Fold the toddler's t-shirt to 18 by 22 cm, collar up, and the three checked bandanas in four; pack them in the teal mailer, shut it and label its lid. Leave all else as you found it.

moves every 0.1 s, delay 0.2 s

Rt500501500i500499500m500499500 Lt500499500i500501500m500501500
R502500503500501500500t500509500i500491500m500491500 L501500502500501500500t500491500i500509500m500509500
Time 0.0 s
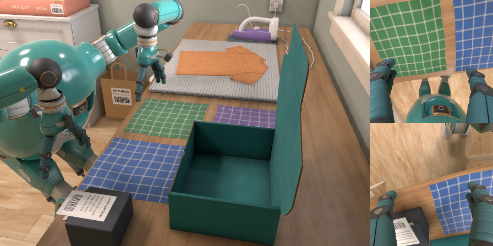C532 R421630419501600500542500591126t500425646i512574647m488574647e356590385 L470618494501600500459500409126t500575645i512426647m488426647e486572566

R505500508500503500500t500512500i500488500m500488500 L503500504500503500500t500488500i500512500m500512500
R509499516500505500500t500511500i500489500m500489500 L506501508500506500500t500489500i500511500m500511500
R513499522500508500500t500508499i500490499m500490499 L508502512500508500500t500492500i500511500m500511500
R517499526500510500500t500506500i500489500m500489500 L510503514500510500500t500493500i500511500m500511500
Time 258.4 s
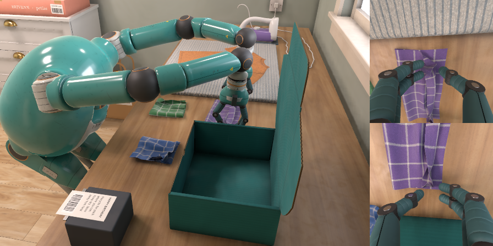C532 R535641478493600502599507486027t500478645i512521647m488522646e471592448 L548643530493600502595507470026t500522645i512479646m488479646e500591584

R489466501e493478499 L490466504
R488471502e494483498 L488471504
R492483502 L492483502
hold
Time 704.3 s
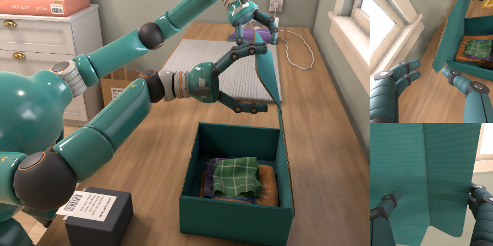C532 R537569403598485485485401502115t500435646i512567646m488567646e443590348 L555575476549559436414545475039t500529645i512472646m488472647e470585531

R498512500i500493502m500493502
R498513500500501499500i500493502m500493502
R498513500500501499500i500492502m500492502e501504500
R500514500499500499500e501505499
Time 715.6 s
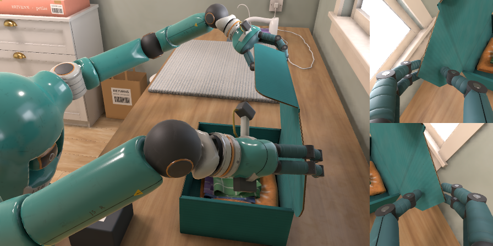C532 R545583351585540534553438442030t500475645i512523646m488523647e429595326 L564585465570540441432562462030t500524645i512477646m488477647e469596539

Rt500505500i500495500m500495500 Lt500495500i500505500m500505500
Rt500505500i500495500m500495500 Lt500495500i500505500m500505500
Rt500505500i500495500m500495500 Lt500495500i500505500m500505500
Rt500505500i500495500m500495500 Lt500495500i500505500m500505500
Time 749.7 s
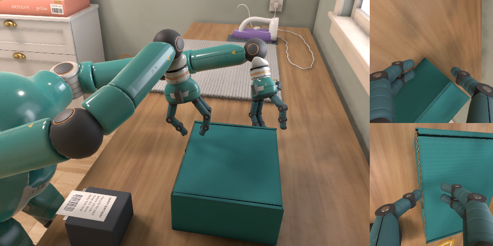C532 R503614429531595495594469484030t500476645i512523646m488523646e449582371 L564631459521584450551447433067t500546646i512462647m488462646e481601505

R494489479498500485500t500498502i500501502m500501502 L490483507501499499500i500505500m500505500
R495493476498500485500t500505499i500496500m500496499 L489484503502499498500i500505500m500505500
R497494472497500485500t500496502i500502501m500503501 L489484500503499498500i500505500m500505500
R499496469497500485500 L489484497503499498500i500505500m500505500
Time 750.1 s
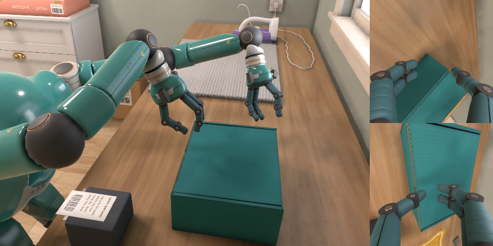C532 R501608420553585491583447486021t500481644i512520646m488519646e444578358 L560623462523584451551447432062t500547646i512468647m488468646e480600514

R501496466498500485500i500502501 L489484495503499497500i500505500m500505500
R503497464498500484500e480503464 L489486494503499497500i500505500m500505500
R503498463497500484500 L488487493503499498500i500505500m500505500
R503500463497500485500 L487488493502499498500i500505500m500505500
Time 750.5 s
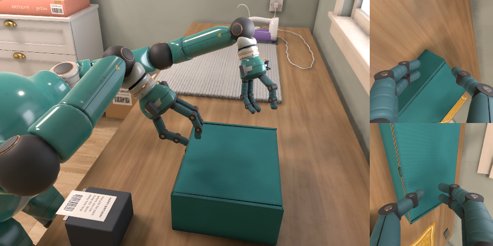C532 R502606405571569489568428488025t500478645i512521647m488521646e436580342 L555617460527585456550448431056t500547646i512474647m488473646e478598518

R504501463497501485500 L486490492502499498500i500505500m500505500
R504502464497501485500 L485491491i500505500m500505500
R503504464497500484500 L484492489501500500500i500505500m500505500
R504507464497500484500e474516471 L482492487i500505500m500505500
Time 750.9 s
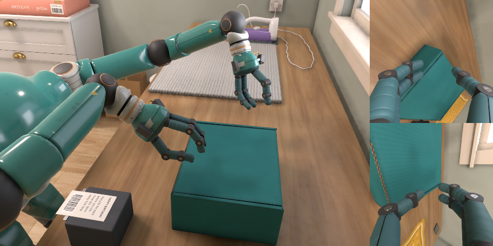C532 R504606389585551485550414491025t500478645i512521647m488521646e427585329 L549612457530586458550449430050t500547646i512479647m488479646e477596520

R505508464498501485500e475516475 L481493485501501501500i500505500m500505500
R505508465498501486500e475514478 L481494485i500506500m500505500
R504509468498501487500 L483496485i500506500m500505500
R503508476498500489500 L486497488i500505500m500505500
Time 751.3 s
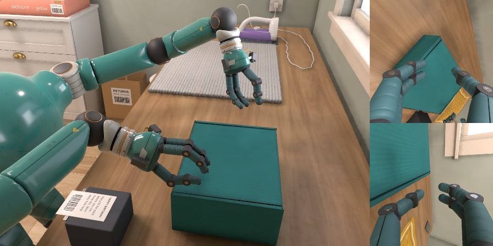C532 R506609373594530483529404495025t500478645i512521647m488521646e416591317 L541609451529586459550450429045t500547646i512485647m488485647e477595521

R503506483498500492500 L490498491t500496500i500503499m500502499
R502503491 L495499495t500485499i500509496m500509497
Lt500495500i500501500m500502500
Lt500495500m500500501
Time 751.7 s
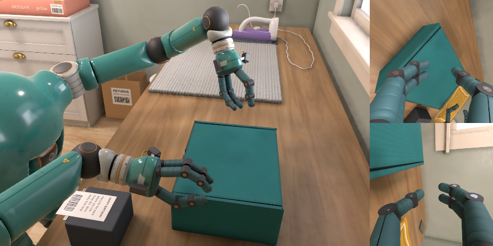C532 R507611365597518482518402497025t500478645i512521647m488521646e410596313 L536608447529586459550450429034t500542646i512491646m488490646e477594521

Lt500495500
Lt500495500
Lt500495500
Lt500495500
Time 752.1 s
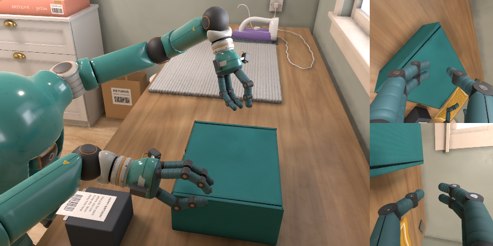C532 R507611365597518482518402497025t500478645i512521647m488521646e410596313 L536608447529586459550450429026t500534646i512491647m488490646e477594520

Lt500495500
Lt500495500
Lt500495500 B497500500
Lt500495500 B490500500
Lt500495500 B480500500
Lt500495500 B470500500
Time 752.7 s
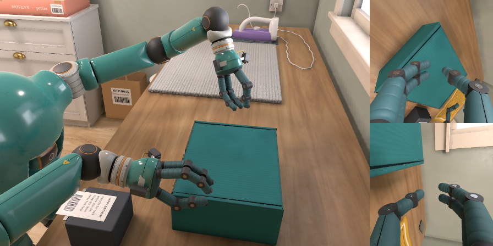C532 R507611366597518482518402497025t500478645i512521647m488521646e409596313 L536608447529586459550450429019t500527646i512491647m488490646e475594521

Lt500495500 B460500500
Lt500495500 B452500500
Lt500495500 B446500500
Lt500495500 B441500500
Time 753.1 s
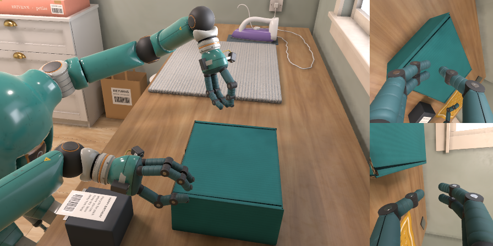C532 R493611369597518482518402497025t500478645i512521647m488521646e393596317 L522608450529587459550450429013t500521646i512491647m488490646e459594525

Lt500495500 B436500499
Lt500495500 B433500499
Lt500495498i500503499m500503499 B432500500
Lt500486494i500510496m500511496 B432500500
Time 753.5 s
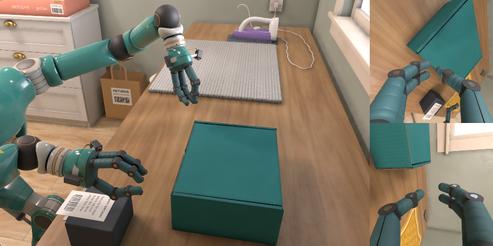C532 R467611375597518482518402497025t500478645i512521647m488521646e366596323 L496608456529586459550450429007t500515646i512491647m488490646e433594531

Lt500498500i500499500m500499500 B434500500
B438500500
B443500500
B449500500
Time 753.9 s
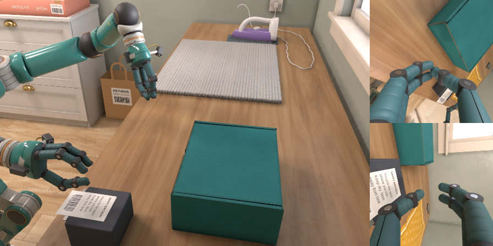C532 R438611382597518482518402497025t500478645i512521647m488521646e338596330 L467608463529586459550450429000t500507643i512494645m488494645e405594537

B456500500
B464500500
B473500499
B483500499
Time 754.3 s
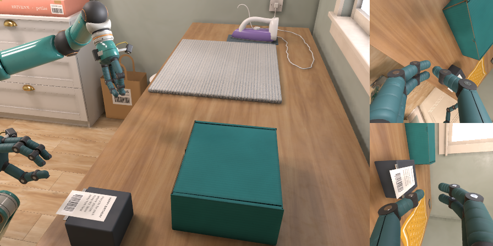C532 R417611387597518482518402497025t500478645i512521647m488521646e319596335 L446608468529586459549450429003t500510645i512490646m488490646e386594542

B493500500
hold
hold
hold
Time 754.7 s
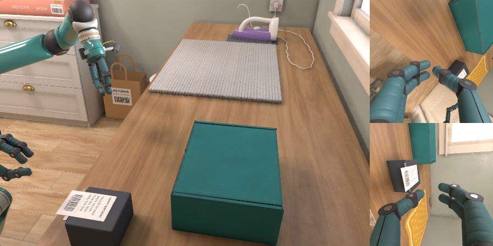C532 R411611388597518482518402497025t500478645i512521647m488521646e314596336 L440608469529586459549450429003t500510645i512490646m488490646e381594543

hold
hold
hold
R500505500t500503500i500497500m500497500
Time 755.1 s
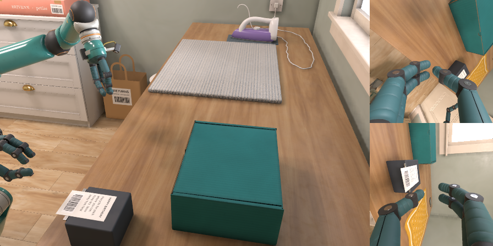C532 R412611388597518482518402497025t500478645i512521647m488521646e314596336 L441608469529586459549450429003t500511645i512490646m488490646e381594543

R501510500500500499500t500503499i500497499m500498500
R502516500500501499500t500509497i500492498m500493498
R503520500500501498500t500502500i500498500m500499500
R504523500500501498500t500506499i500495499m500496499
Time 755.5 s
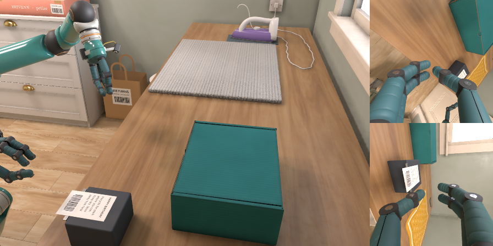C532 R412614388597517482517401497021t500481645i512519646m488519646e315598336 L441608469529586459549450429003t500511645i512490646m488490646e381594543

R506525499500501498500t500496502i500503501m500502501
R507525499499501497500e508513502
R508525498499501497500t500496501i500503501m500502501
R510524498499500497500
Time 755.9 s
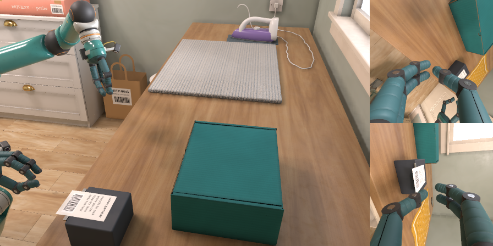C532 R414624388597514480514401497015t500484645i512516646m488517646e319604337 L441608469529586459549450429003t500511645i512490646m488490646e381594543

R513522497499500497500
R517517496500500497500
R521511495500500497500
R522505495e509504506
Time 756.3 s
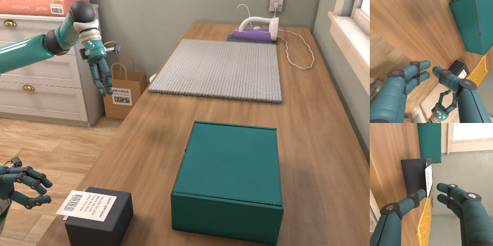C532 R419634387597509479509400498020t500481645i512518647m488518647e322611338 L441608469529586459549450429003t500511645i512490646m488490646e381594543

R521502496e509500506
R516500497e507500505
R511500497e504500503
R506500499
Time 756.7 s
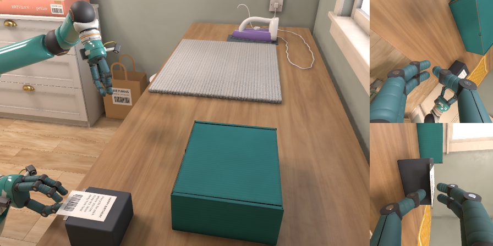C532 R428636384598507479507400498020t500481645i512518647m488518647e326612341 L441608469529586459550450429003t500511645i512490646m488490646e381594543

R502500500
hold
hold
R501501500500500498500t500504500i500496500m500496500
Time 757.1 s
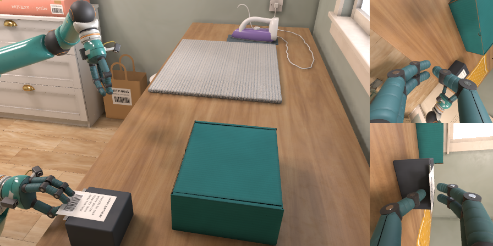C532 R431636384598507479507400499020t500481645i512518647m488518647e326612341 L441608469529586459549450429003t500511645i512490646m488490646e381594543

R502501500499500496500t500505500i500495500m500495500
Rt500505500i500495500m500495500
Rt500505500i500495500m500495500
Rt500505500i500495500m500495500
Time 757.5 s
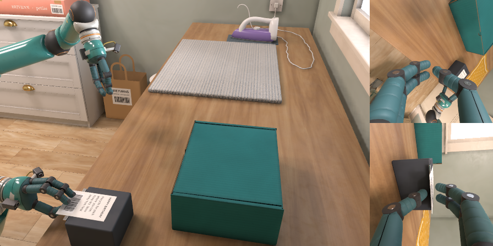C532 R431636384598504479504400499011t500485645i512514647m488514647e327614341 L441608469529586459549450429003t500511645i512490646m488490646e381594543

Rt500505500i500495500m500495500
Rt500505500i500495500m500495500
Rt500505500i500494500m500495500
Rt500501499i500498499m500499499
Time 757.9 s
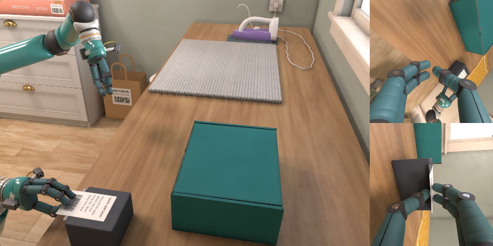C532 R431636384598504479504400499000t500491645i512508647m488509647e327614341 L441608469529586459549450429003t500511645i512490646m488490646e381594543

Rt500505497i500495497m500496497
Rt500510495i500492496m500492496
Rt500513494i500491496m500491497
Rm500492497
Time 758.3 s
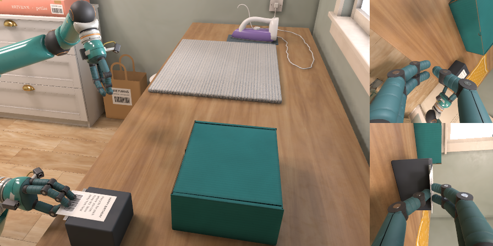C532 R431636384598504479504400499000t500492645i512507646m488507646e327614341 L441608469529586459549450429003t500511645i512490646m488490646e381594543

Ri500491496
hold
Rm500491496
Rt500510495
R499499500500500501500
R499498500501500502500
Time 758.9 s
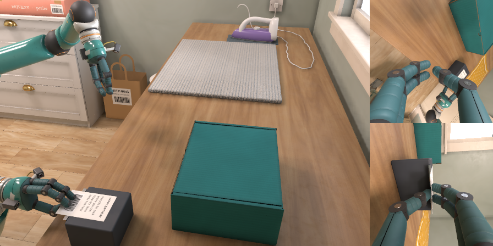C532 R431636384598504479504400499000t500494645i512507646m488507646e327614341 L441608469529586459549450429003t500511645i512490646m488490646e381594543

R499495500501500503500
R499493500501500504500
R499492499501500506500
R499491500501500507500
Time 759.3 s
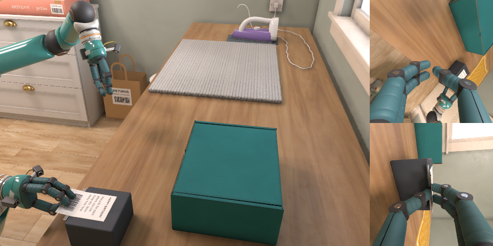C532 R431634384598508479508400498000t500494645i512507646m488507646e326612341 L441608469529586459550450429003t500511645i512490646m488490646e381594543

R499491500501500507500
R501491500501500507500
R501492500501500507500
R501492500502500506500
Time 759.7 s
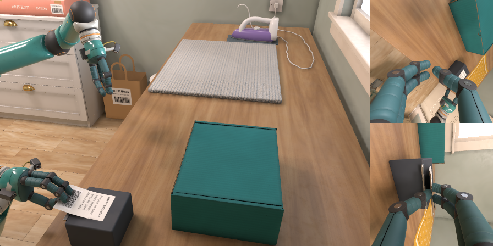C532 R431631384596519480518402497000t500494645i512507646m488507646e326606341 L441608469529586459549450429003t500511645i512490646m488490646e381594543

R501494499501500504500
R500496500500500503500
R500498500
hold
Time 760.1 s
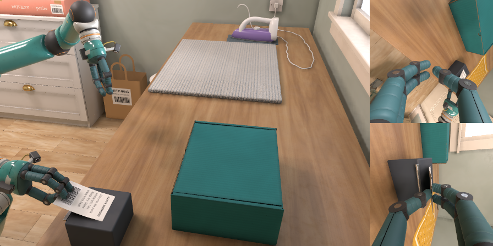C532 R431628384595526480525403495000t500494645i512507646m488507646e325603341 L441608469529586459549450429003t500511645i512490646m488490646e381594543

hold
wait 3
R501500500
hold
hold
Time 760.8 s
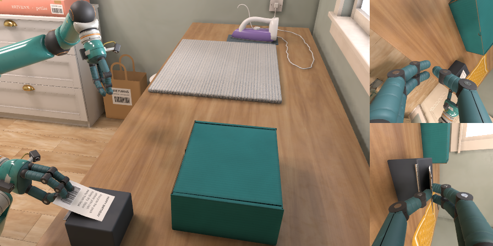C532 R431628384594526480525403495000t500494645i512507646m488507646e325603341 L441608469529586459549450429003t500511645i512490646m488490646e381594543

hold
R500496500
R499492500500500499500e499494500
R499486501e498491500
R498481502500500499500e498491500
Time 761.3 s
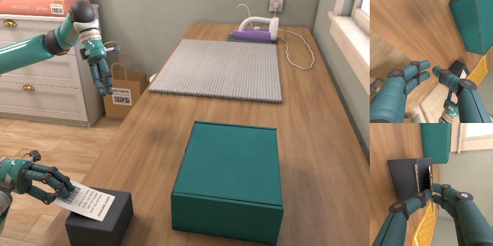C532 R431627384595526480525403495000t500494645i512507646m488507646e325602341 L441608469529586459549450429003t500511645i512490646m488490646e381595543

R497478504e498491500
R496480506e499492501
R495481510500500499500e502491504
R494482514
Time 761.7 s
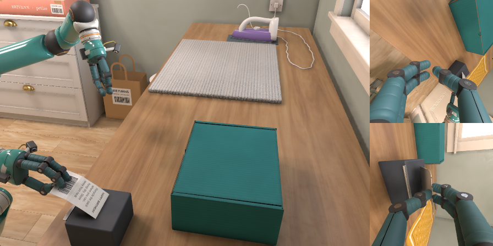C532 R430619385595524480524403495000t500494645i512507646m488507646e325598341 L441608469529586459549450429003t500511645i512490646m488490646e381594543

R494484518
R494485520500499499500
R494488521
R494489521
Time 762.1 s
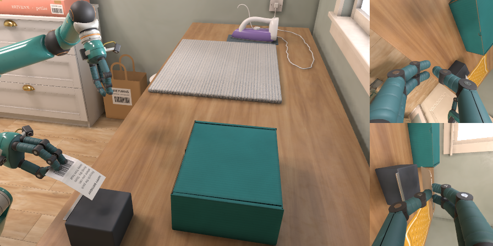C532 R428612392595523480523403495000t500494645i512507646m488507646e327595344 L441608469529586459549450429003t500511645i512490646m488490646e381594543

R493491522
R493492521
R494494522500499500500e510494511
R494495522e510491513
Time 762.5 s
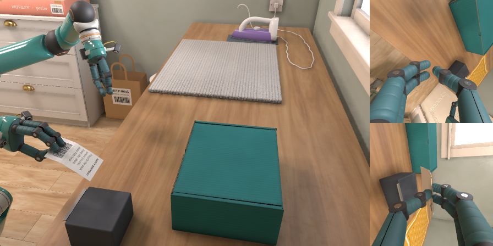C532 R425607401595523481522403495000t500494645i512507646m488507646e331593348 L441608469529586459549450429003t500511645i512490646m488490646e381594543

R494495523
R494496523
R494496523500499500500
R494497523
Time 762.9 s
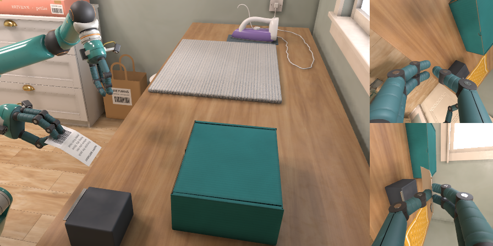C532 R422605411596523482522403496000t500494645i512507646m488507646e336591354 L441608469529586459549450429003t500511645i512490646m488490646e381594543

R495498524
R495499524
R495499523e511495517
R495499523500499501500
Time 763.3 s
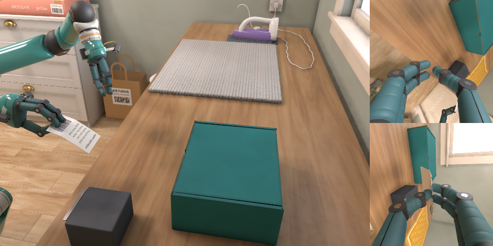C532 R419604421596523483523403496000t500494645i512507646m488507646e342590361 L441608469529586459549450429003t500511645i512490646m488490646e381594543

R496499522
R497499520
R497499515
R498500511
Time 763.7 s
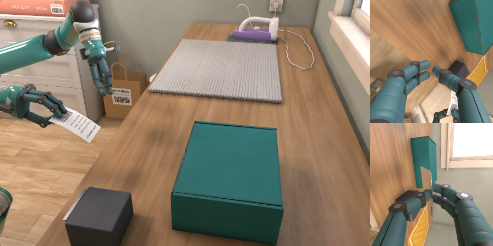C532 R418604431596524483524403496000t500494645i512507646m488507646e346589368 L441608469529586459549450429003t500511645i512490646m488490646e381594543

R499500505
hold
R500500500
hold
